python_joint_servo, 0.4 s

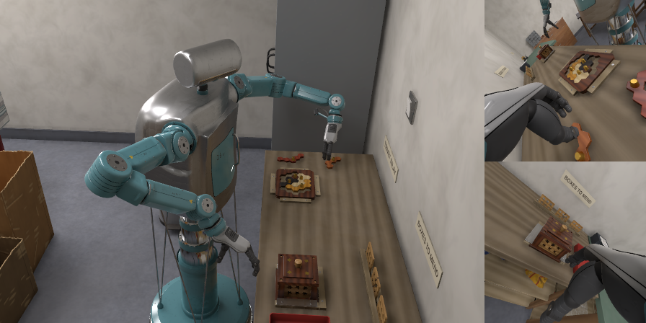R joints 27 110 -54 144 30 -38 78, 326 -372 105, 0 0 -100, 100 0 0, 96, tips 15 -12 123, 21 106 124, 4 106 125. L joints 44 70 -45 78 113 -77 -86, 426 425 59, 0 -1 -100, -15 99 -1, 30, tips 15 -24 125, 24 -69 125, 6 -69 125. Torso joints 340. Base. Camera 719 -1371 1136, -30 79 -53, 93 36 0
right.servo_j([0.465, 1.911, -0.946, 2.512, 0.516, -0.663, 1.356])
right.gripper.move(0.096)
right.move_thumb(0.015, -0.012, 0.123)
right.move_index(0.021, 0.106, 0.124)
right.move_middle(0.004, 0.106, 0.125)
left.servo_j([0.773, 1.218, -0.779, 1.365, 1.972, -1.351, -1.494])
left.gripper.move(0.030)
left.move_thumb(0.015, -0.024, 0.125)
left.move_index(0.024, -0.069, 0.125)
left.move_middle(0.006, -0.069, 0.125)
torso.move(0.340)
base.move(0.000, 0.000, 0.000)

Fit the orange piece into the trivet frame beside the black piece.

left.servo_j([0.862, 1.117, -0.772, 1.072, 1.916, -1.466, -1.635])
left.gripper.move(0.031)
